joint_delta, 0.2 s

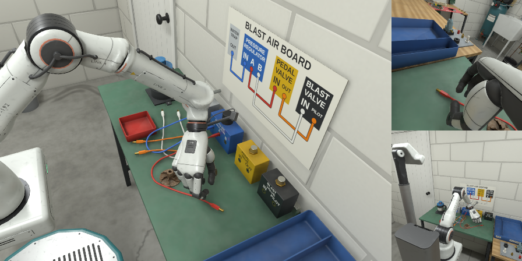R joints 1 44 87 -63 88 139, 635 -169 51, 21 -24 -95, -77 -64 0, 11, tips 24 44 155, 25 89 156, 9 62 105, -14 57 93, -30 55 84. Torso joints 513. Base. Camera 353 -635 796, 33 66 -67, 90 -44 1

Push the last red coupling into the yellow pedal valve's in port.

R505508491501504500499t501500500i500499501m500500499r500500499l500500500 B500500500
